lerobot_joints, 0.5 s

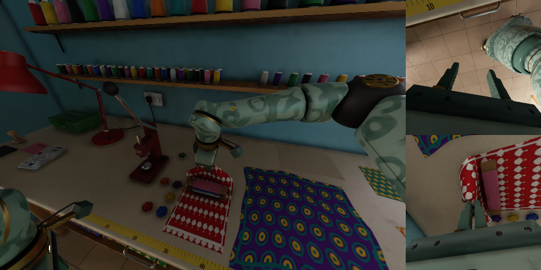R joints 126 25 -109 103 -116 95 -13, 549 -114 251, 21 -11 -97, -84 49 -24, 7. L joints 99 65 -85 144 129 -113 60, 344 238 199, -7 0 -100, -82 -57 6, 59. Torso joints 197. Base. Head -12 32. Camera 219 -19 592, 83 -18 -53, -21 -98 0
{"right_j1.pos": 126.2, "right_j2.pos": 25.5, "right_j3.pos": -109.3, "right_j4.pos": 102.9, "right_j5.pos": -115.8, "right_j6.pos": 94.9, "right_j7.pos": -13.5, "right_grip.pos": 6, "left_j1.pos": 98.7, "left_j2.pos": 65.5, "left_j3.pos": -85.0, "left_j4.pos": 143.6, "left_j5.pos": 128.7, "left_j6.pos": -113.0, "left_j7.pos": 60.1, "left_grip.pos": 54, "t1.pos": 197.3, "forward.pos": 0.0, "left.pos": 0.0, "turn_left.pos": 0.0, "pan.pos": -12.1, "tilt.pos": 32.0}

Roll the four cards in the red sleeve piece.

{"right_j1.pos": 130.6, "right_j2.pos": 19.4, "right_j3.pos": -113.6, "right_j4.pos": 114.2, "right_j5.pos": -128.9, "right_j6.pos": 98.6, "right_j7.pos": 3.0, "right_grip.pos": 5, "left_j1.pos": 98.7, "left_j2.pos": 65.5, "left_j3.pos": -85.0, "left_j4.pos": 143.6, "left_j5.pos": 128.6, "left_j6.pos": -113.0, "left_j7.pos": 60.0, "left_grip.pos": 54, "t1.pos": 197.3, "forward.pos": 0.0, "left.pos": -0.1, "turn_left.pos": 0.0, "pan.pos": -12.1, "tilt.pos": 32.0}
